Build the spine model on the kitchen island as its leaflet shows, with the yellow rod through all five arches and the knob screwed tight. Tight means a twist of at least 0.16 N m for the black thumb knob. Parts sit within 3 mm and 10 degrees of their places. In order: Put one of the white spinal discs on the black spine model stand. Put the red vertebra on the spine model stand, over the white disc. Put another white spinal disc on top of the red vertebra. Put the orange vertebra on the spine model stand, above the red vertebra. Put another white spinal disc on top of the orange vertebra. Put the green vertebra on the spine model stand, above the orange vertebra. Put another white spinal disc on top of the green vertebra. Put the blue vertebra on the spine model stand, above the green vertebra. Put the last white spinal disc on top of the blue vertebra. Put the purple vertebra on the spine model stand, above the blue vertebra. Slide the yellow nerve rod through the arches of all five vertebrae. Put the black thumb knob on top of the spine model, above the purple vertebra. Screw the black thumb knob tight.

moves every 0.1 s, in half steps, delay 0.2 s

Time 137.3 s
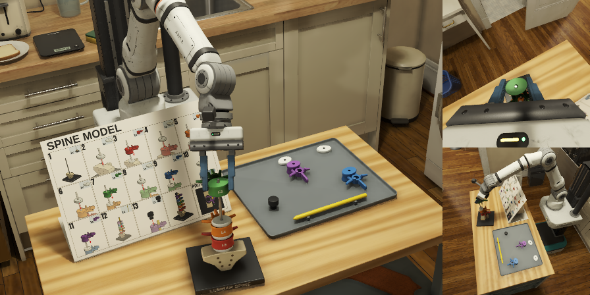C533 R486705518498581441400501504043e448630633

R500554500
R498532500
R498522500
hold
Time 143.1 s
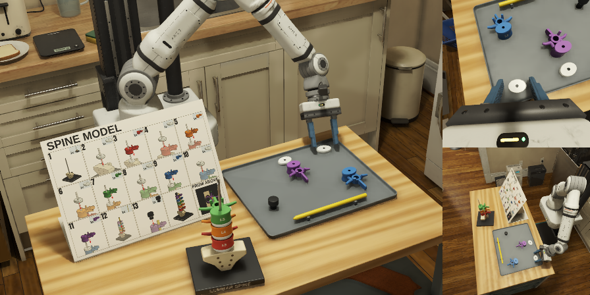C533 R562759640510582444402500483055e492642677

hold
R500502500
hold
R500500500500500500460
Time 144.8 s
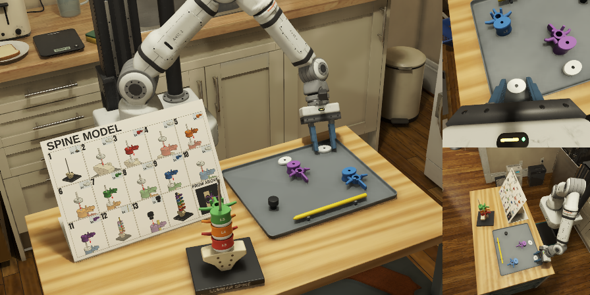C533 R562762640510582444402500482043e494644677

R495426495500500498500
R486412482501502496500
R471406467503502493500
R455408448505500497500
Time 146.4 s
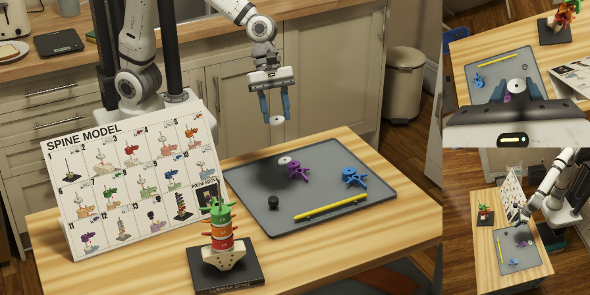C533 R522708594513587452402504480043e444619667

R431460402
R432462400496500499500
R434464397494500499500
R435470393494498501500
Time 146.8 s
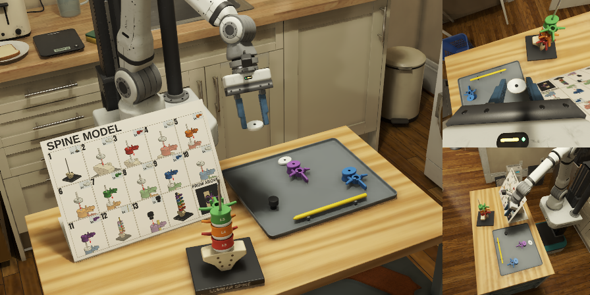C533 R507700575514586452402504480043e438618666

R439472392494496501500
R442478387492496502500
R448482386490496502500
R457490388492496502500
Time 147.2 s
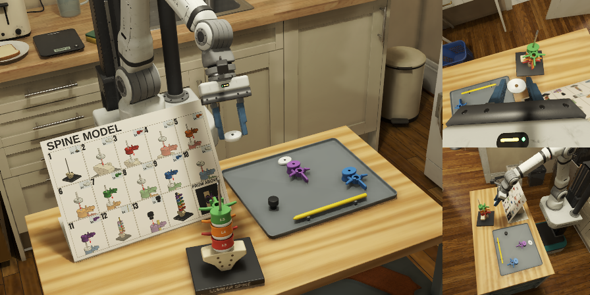C533 R494694553514585449403503478043e438619660

R471500398494498501500
R485506419494500501500
R495510446
R500508469
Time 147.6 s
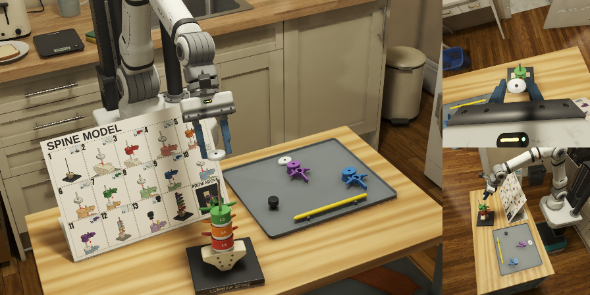C533 R486692532514583446403501476043e440622648

R503506483
hold
hold
hold
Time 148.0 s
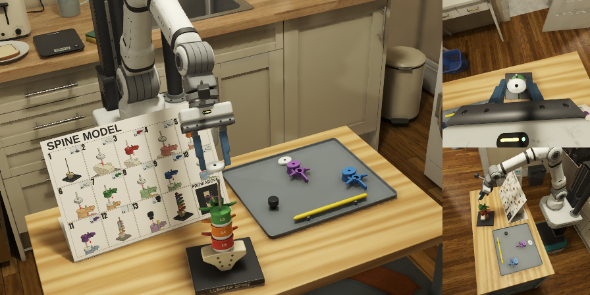C533 R486694525514582444403500476043e442625642

R500500500
hold
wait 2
R505502483500498500500
R507504466
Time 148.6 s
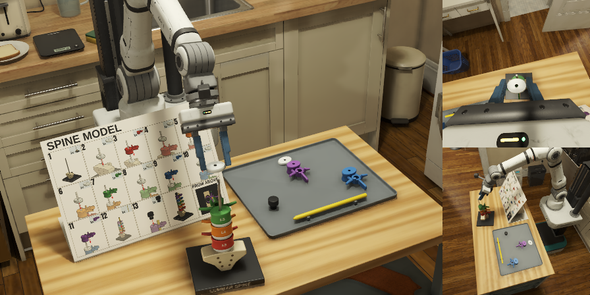C533 R486694525514582444403500476043e442625641

R509510463500498500500
R505510474500498500500
R502510489
R501512496
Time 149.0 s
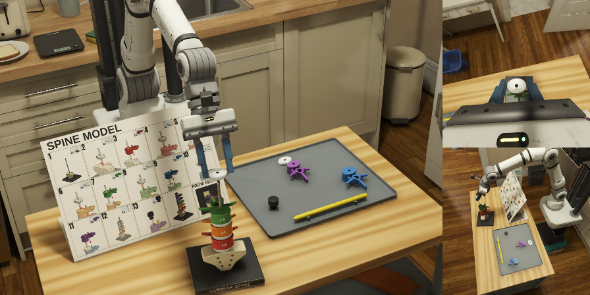C533 R487695520515582445403500475043e443627637

R500510498
R500504500
hold
hold
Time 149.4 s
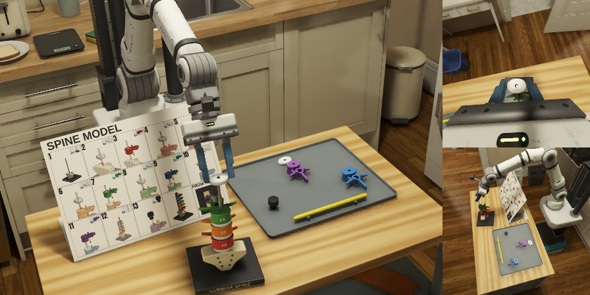C533 R487697519515582445403500474043e444628635

R500512500
R500524500
R500538500
R500544500
R500558500
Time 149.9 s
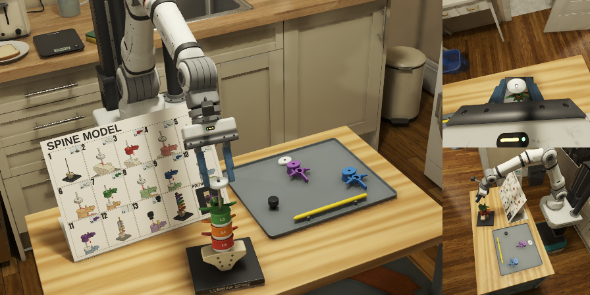C533 R487700519515582445403500474043e444628635

R500566500
R500556500
R500538500
R500522502
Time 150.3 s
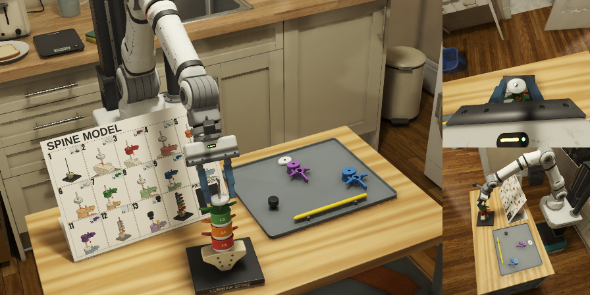C533 R487712519515582445403500474043e445630632

R500516500
R500508500
hold
hold
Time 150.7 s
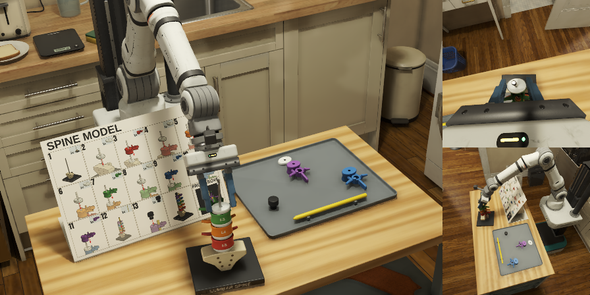C533 R487717519515582445403500474043e446631630

R500500500500500500515
R500500500500500500511
hold
hold
hold
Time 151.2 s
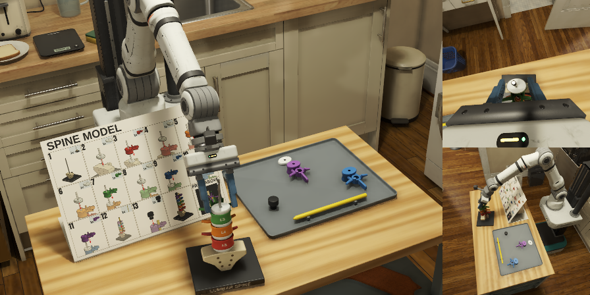C533 R487717519515582445403500474053e446631630

hold
R495486513
R492472528
R487452548
R488440560502502498509
R499436574503506493500
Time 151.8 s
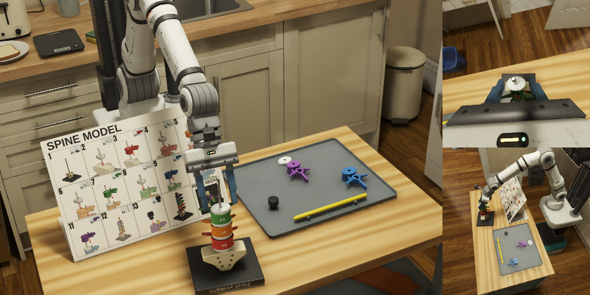C533 R486715521515582445403500474054e445629633

R513440583505512487500
R533460581514524479500
R547482570521536473500
R555498560525542472500
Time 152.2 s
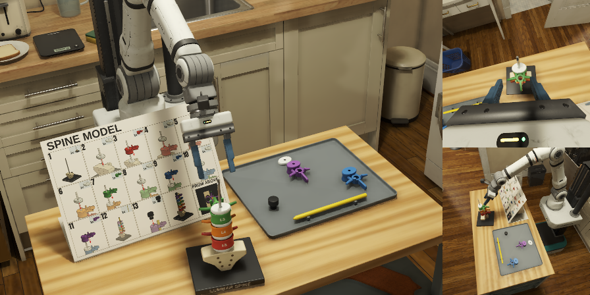C533 R486703535517582445403505478063e440622647

R558504555527544472500
R556506552527544474500
R557510548528546476500
R559514547528546478500
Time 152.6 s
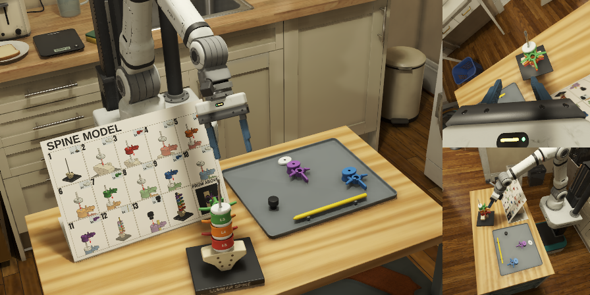C533 R497700548519586453404525507063e441621652

R559514547529546480500
R559516547529548482500
R558518545530548486500
R558520545528548488500
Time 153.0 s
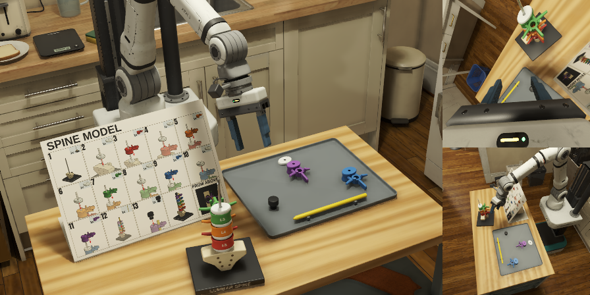C533 R508703558520591463417536542063e445622651

R558520543528548488500
R558520543527550490500
R557522541527552492500
R557524541525552495500
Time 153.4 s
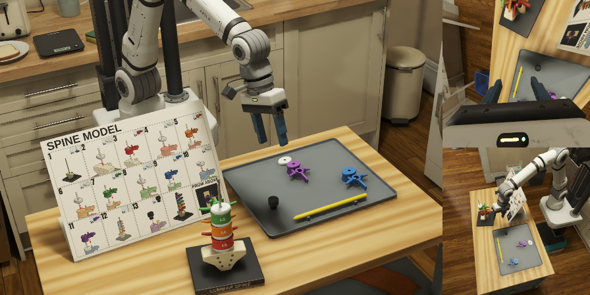C533 R520707566519595475440531574063e451624649

R557524541526552497500
R556526542526552499500
R556528542525552501500
R555528540523552503500
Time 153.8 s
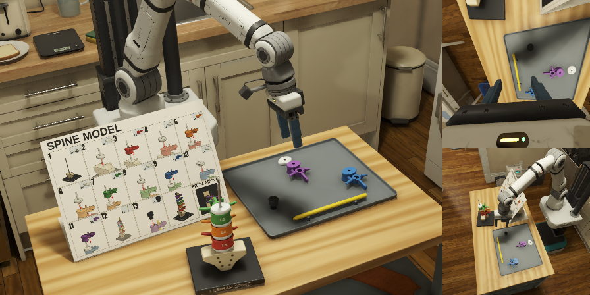C533 R532711575516598486473518594063e459628646

R555528540523552503500
R555530540522552506500
R555530538522554508500
R555532538520554510500
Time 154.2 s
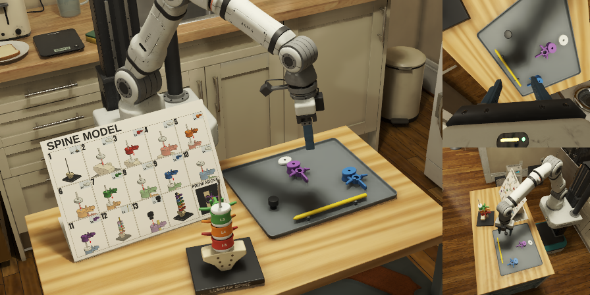C533 R544717583512599497509502600063e469634643

R553534538518554511500
R551536539517552513500
R548536537517552515500
R548540535516554517500
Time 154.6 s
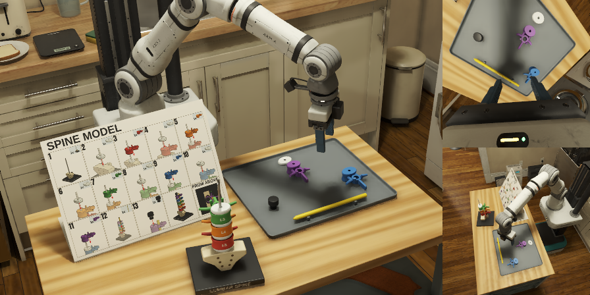C533 R555724590507599508545490589063e479641640

R546542535514554518500
R544544536514552518500
R542546536512550520500
R537556533510546520500
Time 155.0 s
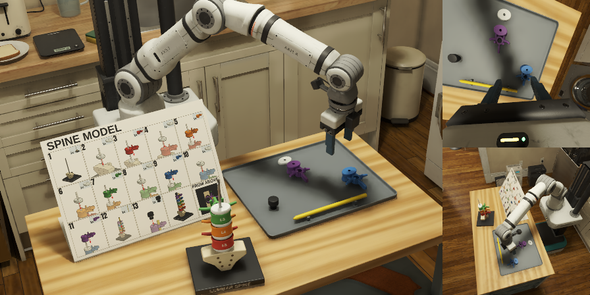C533 R565732597501598518576488564063e489651637

R534562536510538520500
R520554527507524515500
R510542518506512509500
R502526512503504505500
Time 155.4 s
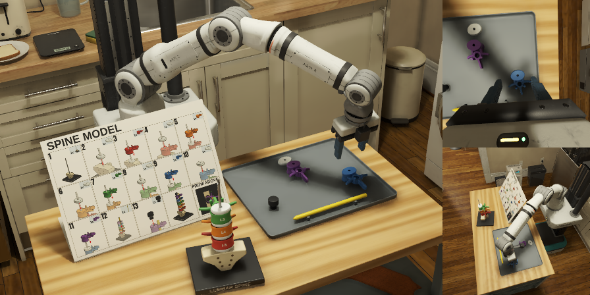C533 R573743604494596526593496536063e499664636

R499518506
hold
hold
hold
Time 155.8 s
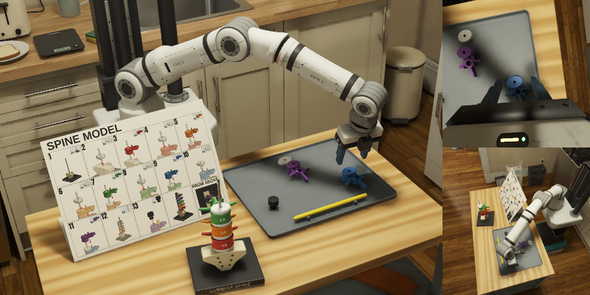C533 R574750607491595529595500531063e502669636

hold
hold
R495512503500502500491
R491524504
R489534506
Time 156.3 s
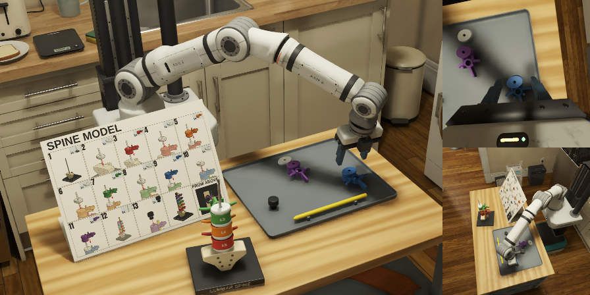C533 R574750607491595529595500531063e502669635

R491536504
R493536504
R496532501
R500522500
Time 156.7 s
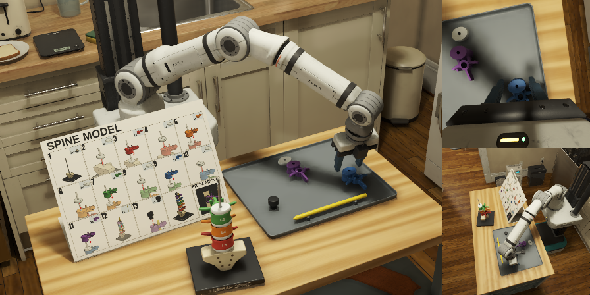C533 R572757608491595530595500530054e502669635

R500514500
R500506500
hold
hold
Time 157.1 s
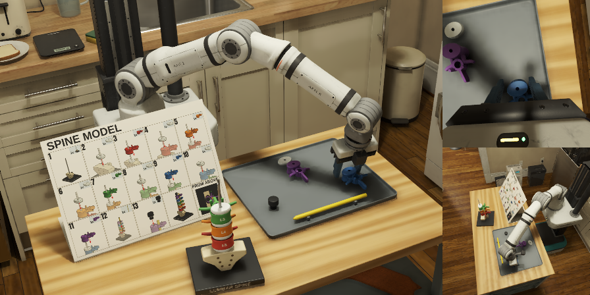C533 R572761608491595530595500530054e503670635

R500500500500502500460
R500500500500502500460
R500498500500500500460
R500498500500500500460
R500500502500500500490
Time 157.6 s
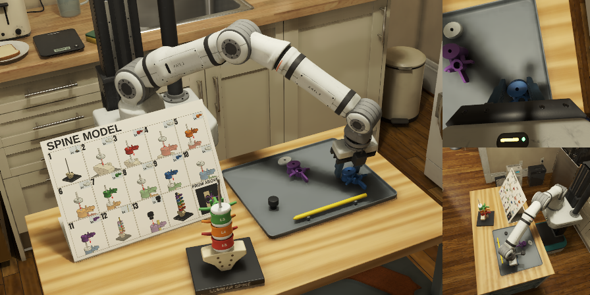C533 R572761608491595530596500529041e503670635

R500500502500500500490
R500500500500500500490
hold
hold
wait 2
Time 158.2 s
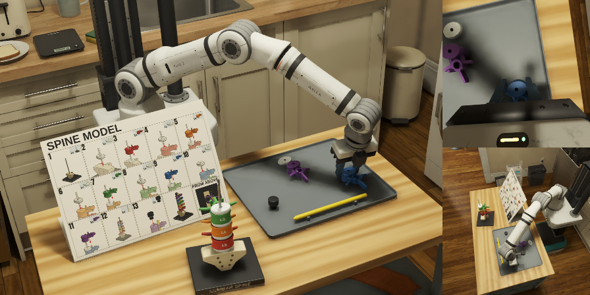C533 R572761608491595530596500529040e503670635

hold
R498480500
R498458500
R500434500500498498500
R498422498499494496500
R493408493496486491500
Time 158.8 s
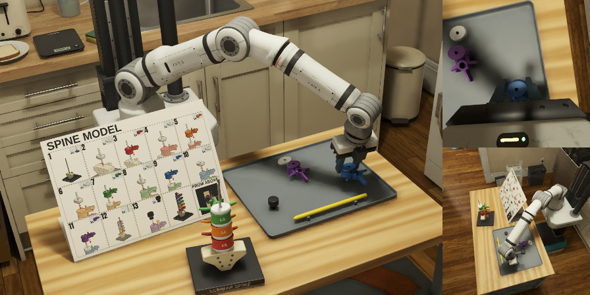C533 R571756608491595530596500529040e502668635

R483400487492474483500
R476404481492462479500
R470418475492452479500
R466430472490446482500
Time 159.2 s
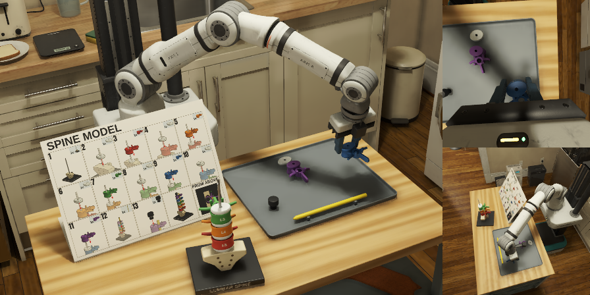C533 R569737606496597525591493542040e496659638

R461434469490446482500
R454436466489446484500
R452440463489444484500
R449442459487444486500
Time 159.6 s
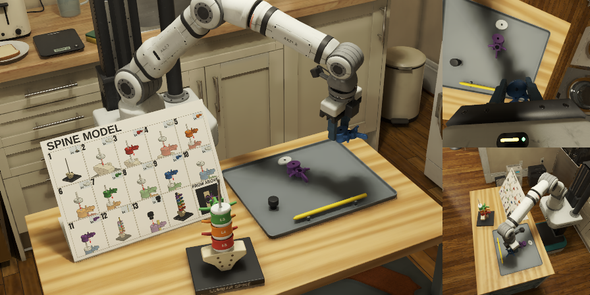C533 R562723601501598518568486572040e487647640

R446444458487444486500
R444446456485446489500
R442448455486444491500
R439450451484444493500
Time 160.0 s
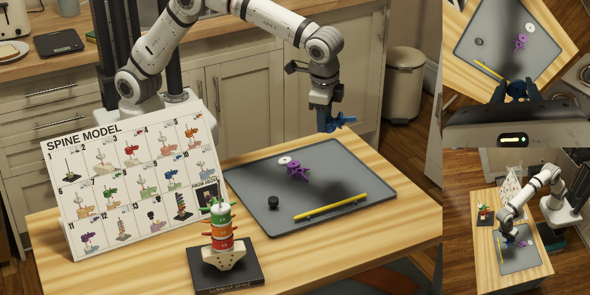C533 R552712592505599510534489594040e477639642

R439454449482444493500
R436456448482444493500
R436458446483444495500
R433460444482444500500
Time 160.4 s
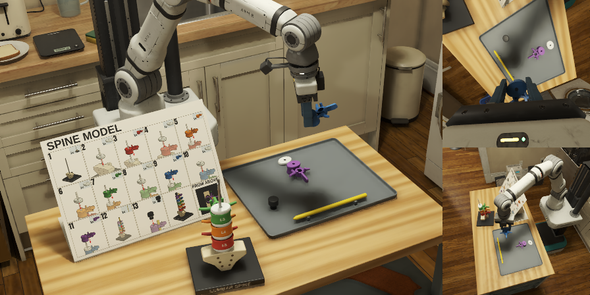C533 R539702583508600501495499600040e467632643

R433464442480446502500
R433468440480446504500
R432468436480446504500
R431472434481444508500
